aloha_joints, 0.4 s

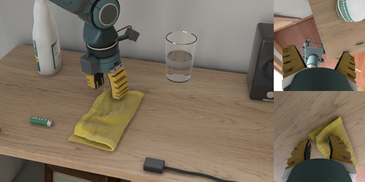R joints 14 59 -6 65 -16 46 -12, 682 -354 833, 10 1 -100, 7 -100 0, 46. L joints -27 43 -2 93 -20 55 38, 546 -27 1000, 0 0 -100, 0 -100 0, 87. Torso joints 98. Camera 198 -884 1292, 62 56 -55, 67 -74 1
[-0.469, 0.754, -0.043, 1.617, -0.354, 0.954, 0.669, 1.00, 0.245, 1.036, -0.112, 1.127, -0.277, 0.803, -0.207, 0.53, 0.098]

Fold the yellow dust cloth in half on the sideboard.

[-0.469, 0.754, -0.043, 1.617, -0.354, 0.954, 0.669, 1.00, 0.246, 1.053, -0.119, 1.125, -0.280, 0.780, -0.198, 0.42, 0.098]
